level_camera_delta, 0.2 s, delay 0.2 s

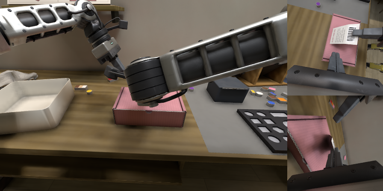R 18 189 373, 6 47 88, 3 -88 47, 0. L -68 183 434, 50 87 -3, -6 0 -100, 0. Base. Head 3 32. Camera 329, 0 53 85, 100 0 0

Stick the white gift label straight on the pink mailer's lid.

R500524486500500500501 L529514504500500500505 B500500500 E499500
